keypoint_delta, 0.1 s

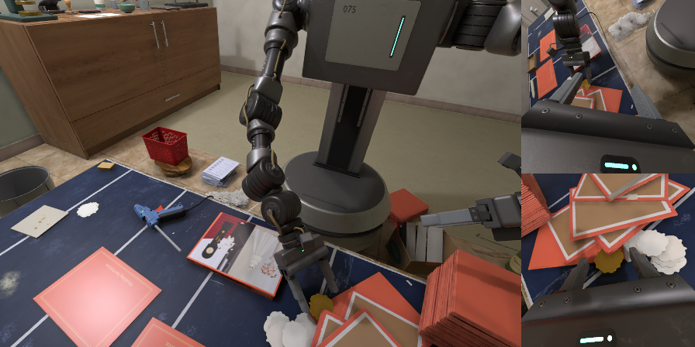R 144 541 266, 40 63 -66, -85 -1 -53, 73. L 357 363 329, -67 65 37, 74 52 43, 88. Camera 572, 2 61 79, 100 -3 0

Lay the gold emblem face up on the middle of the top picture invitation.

R500507488509502522521503506 L500500500500500500500500500
